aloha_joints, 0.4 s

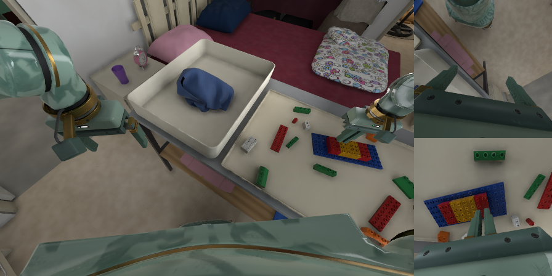R joints 46 90 -52 108 110 -88 64, 387 -492 71, 0 0 -100, 33 94 0, 7. L joints 96 53 -76 138 137 -122 127, 357 193 195, 0 0 -100, 0 100 0, 110. Torso joints 254. Base. Camera 169 -6 511, 51 -4 -86, -8 -100 0
[1.670, 0.922, -1.332, 2.402, 2.387, -2.136, 2.217, 1.00, 0.805, 1.574, -0.908, 1.892, 1.924, -1.533, 1.123, 0.07, 0.254, 0.000, 0.000, 0.000]

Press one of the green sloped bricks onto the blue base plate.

[1.675, 0.915, -1.335, 2.404, 2.390, -2.137, 2.227, 1.00, 0.802, 1.580, -0.910, 1.891, 1.926, -1.523, 1.113, 0.08, 0.254, -0.004, -0.004, -0.034]
